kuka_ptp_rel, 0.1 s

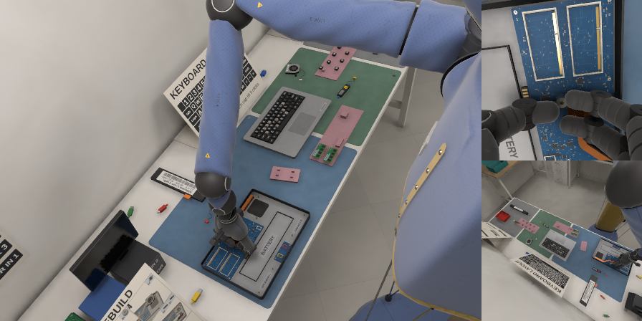R joints 98 5 -136 106 -47 -4 -152, 618 24 24, 0 -4 -100, 93 -36 2, 3, tips 0 -14 159, 15 12 161, -15 9 159. Torso joints 819. Base. Camera 207 581 1239, 33 -55 -77, -92 -35 -14

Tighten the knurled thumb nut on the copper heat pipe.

PTP_REL {A1 -1.15, A2 1.10, A3 1.80, A4 -0.31, A5 -1.67, A6 -0.10, A7 9.96}
GRIP(0.0)
